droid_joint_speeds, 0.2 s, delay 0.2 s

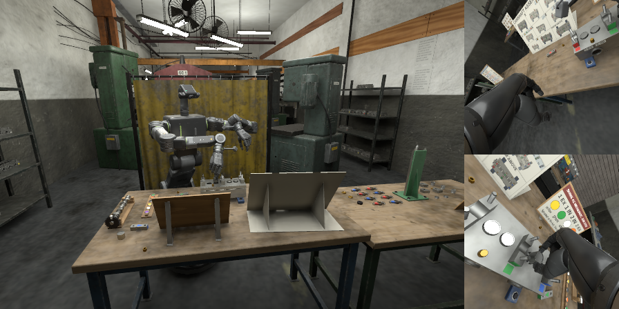R joints 85 8 -87 78 45 -106 85, 548 -45 134, -11 -23 -97, 90 -43 0, 14, tips 15 27 124, 15 66 125, 7 45 63, -10 43 56, -22 42 50. L joints 74 65 -57 135 58 -98 56, 402 271 227, 0 17 -99, -100 0 0, 25, tips 15 -19 125, 15 -74 126, 7 -44 74, -10 -40 66, -22 -39 60. Torso joints 290. Base. Camera 1609 -633 590, -81 53 -26, 55 83 -1

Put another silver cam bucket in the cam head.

[-0.03, -0.01, -0.01, -0.01, -0.02, 0.02, 0.01, 1.00, 0.000, 0.000, 0.000, 0.000, 0.000, 0.000, 0.000, 0.000, 0.000, 0.000, 0.000, 0.000, 0.000, 0.000, 0.000, 0.00, 0.00, 0.00, 0.00, 0.00, 0.00, 0.00, 0.74, 0.000, 0.000, 0.000, 0.000, 0.000, 0.000, 0.000, 0.000, 0.000, 0.000, 0.000, 0.000, 0.000, 0.000, 0.000, 0.000, 0.000, 0.000, 0.00]
